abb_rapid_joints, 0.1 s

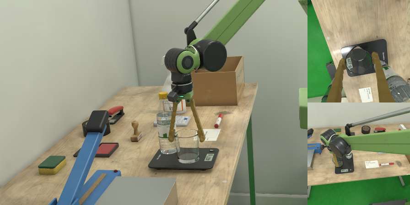R joints 43 38 123 0 89 -43, 626 -544 987, 0 0 -100, 0 -100 0, 86. Torso joints 282. Camera 2043 -194 1538, -92 -29 -28, -27 96 -10
MoveAbsJ [43.3,37.8,123.2,0.4,89.1,-43.2], vmax, fine, tool0;
g_MoveTo 85.9;
Set_torso [281.7];

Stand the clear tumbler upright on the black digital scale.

MoveAbsJ [43.3,37.9,123.3,0.4,89.1,-43.2], vmax, fine, tool0;
g_MoveTo 67.6;
